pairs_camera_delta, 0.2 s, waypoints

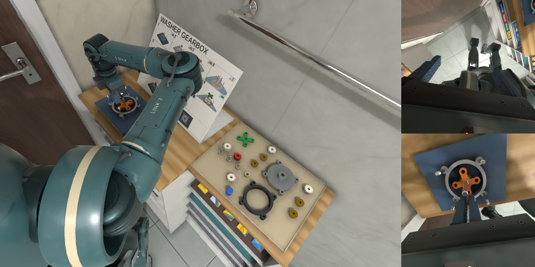R -311 -128 788, -8 57 82, 69 62 -37, 6. L -608 -132 310, -8 57 82, 100 3 7, 110. Base. Camera 679, 8 -57 -82

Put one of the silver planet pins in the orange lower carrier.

R: position x=-1 y=+6 z=+9 rotation rx=+0.1 ry=+0.0 rz=+0.0 grip=-6 | L: position x=+0 y=+0 z=+0 | base forward=+0 left=+0 turn_left=+0.0
